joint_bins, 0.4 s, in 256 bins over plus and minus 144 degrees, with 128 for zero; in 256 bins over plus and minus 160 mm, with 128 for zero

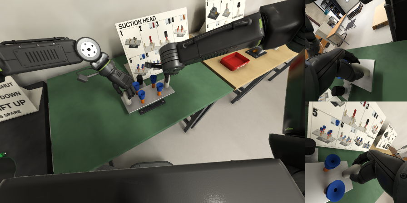R joints 117 28 -122 118 65 -74 114, 501 -99 123, 0 1 -100, 94 -33 0, 22, tips 11 23 104, 21 58 105, 5 57 105, -8 35 48, -18 35 43. L joints 102 47 -106 110 127 -58 -61, 414 89 125, 0 1 -100, 36 93 1, 22, tips 15 -24 104, 21 -57 106, 5 -58 106, -8 -35 48, -18 -34 43. Torso joints 703. Base. Camera 122 -5 510, 55 -4 -84, -7 -100 0

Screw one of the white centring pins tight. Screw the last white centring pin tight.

130 126 126 128 130 129 130 89 128 124 128 128 132 128 128 132 128 128 128 128 128 127 129 128 128 128 128 128 127 126 88 129 132 128 128 124 128 128 124 128 128 128 128 128 128 128 128 128 128 128
